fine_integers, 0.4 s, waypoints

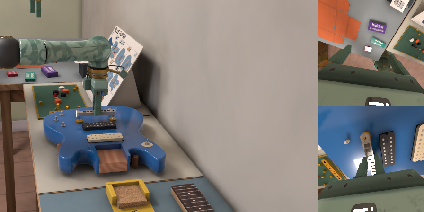R 492 -507 94, -1 1 -100, -17 -99 -1, 20. L 490 320 292, 0 0 -100, 0 -100 0, 110. Base. Camera -8 -1820 627, 46 82 -34, 88 -47 7
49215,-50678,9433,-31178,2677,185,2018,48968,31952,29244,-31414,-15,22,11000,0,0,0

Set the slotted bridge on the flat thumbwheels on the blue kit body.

49236,-50668,9017,-31180,2678,186,1416,48937,31988,29209,-31417,-23,13,11000,22,3,5
